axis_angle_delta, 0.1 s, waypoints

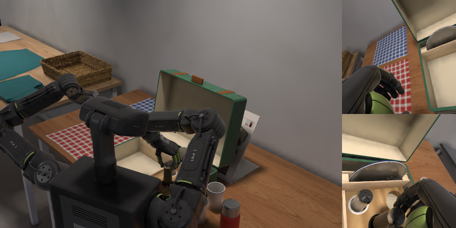R 423 7 124, 0 1 -100, 45 -89 0, 26, tips 15 26 124, 21 68 125, 4 66 125, -13 61 121, -28 63 109. L 398 330 244, -1 0 -100, -100 -1 1, 31, tips 15 -24 124, 21 -69 126, 4 -70 125, -12 -71 122, -28 -72 109. Base. Camera -748 -580 1021, 80 39 -46, 45 -89 1

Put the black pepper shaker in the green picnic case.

right position: -0.3 0.1 -0.4; rotation: -0.55 0.83 -0.01 0.4; gripper: 1.1; thumb: 0.2 2.0 -0.6; index: -0.1 -1.3 -0.4; middle: 0.1 -0.7 -0.3; ring: 0.0 0.0 0.0; little: 0.0 0.1 0.0
left position: 0.0 0.1 0.0; rotation: 0.76 0.31 0.56 0.5; gripper: 3.1; thumb: 0.0 0.0 0.0; index: 0.0 0.0 0.0; middle: 0.0 0.0 0.0; ring: 0.0 0.0 0.0; little: 0.0 0.0 -0.1
base: -0.1 0.0 0.0
